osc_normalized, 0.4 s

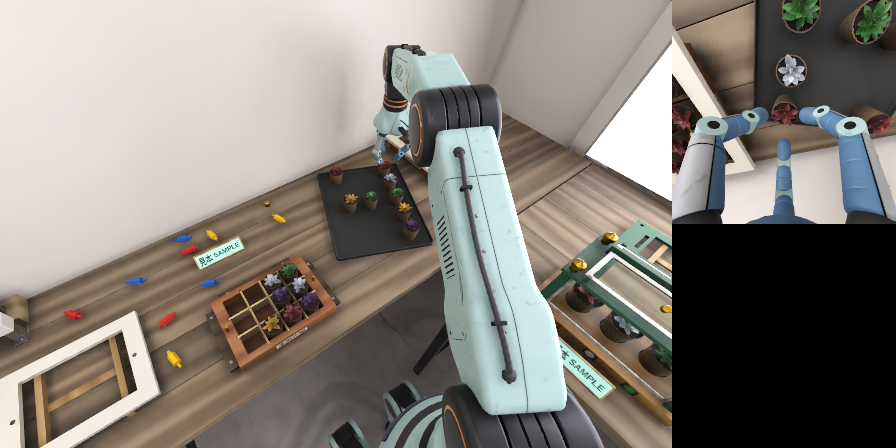R 572 -323 83, 0 0 -100, 67 74 0, 43, tips 0 -29 146, 25 14 147, -26 15 146. Base. Camera 39 171 657, 53 -33 -78, -52 -85 0

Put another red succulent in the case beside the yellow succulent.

[0.007, -0.001, -0.165, 0.000, 0.000, 0.000, 0.34, 0.000, -0.008, 0.000, 0.016, 0.014, 0.001, -0.012, 0.005, 0.000, 0.000, 0.000, 0.000]
